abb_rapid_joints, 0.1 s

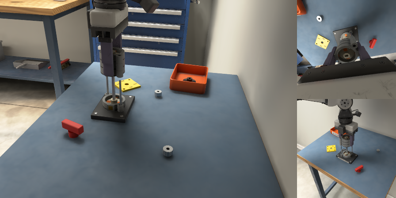R joints -18 108 98 99 73 79 -55, 685 -268 117, 1 0 -100, -40 -92 0, 58. Torso joints 610. Camera 627 -784 322, 23 84 -49, 97 -25 3
MoveAbsJ [-18.0,108.3,98.2,99.1,73.2,79.4,-54.9], vmax, fine, tool0;
g_MoveTo 57.5;
Set_torso [609.6];

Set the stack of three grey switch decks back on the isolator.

MoveAbsJ [-17.9,107.9,98.8,99.2,73.7,78.9,-55.0], vmax, fine, tool0;
g_MoveTo 47.5;
